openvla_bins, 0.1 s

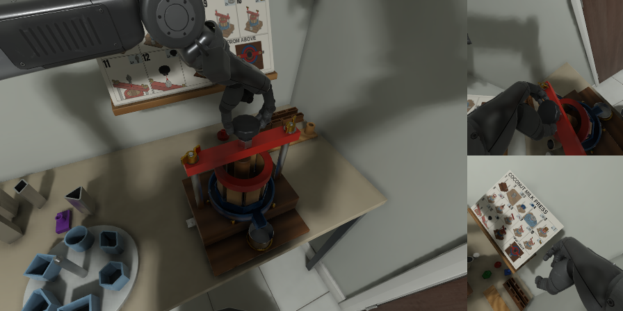R 197 -345 414, -21 51 83, -71 -66 23, 22, tips 14 21 124, 15 73 126, 6 43 74, -10 40 66, -21 39 59. L 23 -61 422, -2 67 75, -91 30 -29, 47, tips 16 -15 125, 24 -77 125, 6 -77 126, -10 -43 56, -22 -42 51. Base. Head -13 43. Camera 576, 2 -67 -74

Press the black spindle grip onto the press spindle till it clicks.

128 128 128 128 128 128 59 128 128 128 128 128 128 128 128 128 128 128 128 128 128 128 128 129 129 128 128 128 87 127 127 127 128 128 128 128 128 128 128 128 128 128 128 128 128 128 128 128 128
